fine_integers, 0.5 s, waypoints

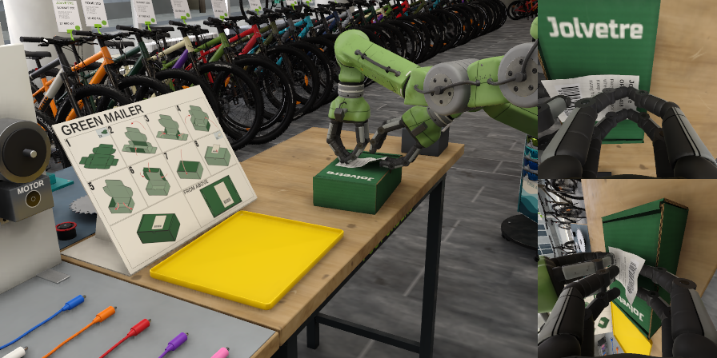R 485 -48 942, 77 8 -64, -64 -6 -77, 26, tips 19 -18 147, 18 24 147, -18 19 147, -18 -19 147. L 571 -42 924, 4 0 -100, 99 9 4, 0, tips 19 4 145, 18 -5 145, -18 -4 145, -18 5 145. Base. Camera 22 1165 1341, 51 -79 -34, -85 -53 -4
48538,-4801,94168,-17688,15987,-7490,2648,1876,-1834,14670,1842,2414,14653,-1842,1896,14694,-1842,-1904,14679,57107,-4205,92445,20958,22989,447,0,1865,402,14495,1842,-545,14504,-1842,-418,14515,-1843,529,14515,0,0,0

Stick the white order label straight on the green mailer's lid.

47043,-4884,94195,-19246,13642,-6349,2556,1876,-1931,14669,1842,2208,14676,-1842,1838,14687,-1842,-1883,14687,56771,-4048,91302,21040,23078,313,0,1864,-1782,13234,1842,2629,12435,-1842,2819,12355,-1842,-2694,12459,-7,3,0
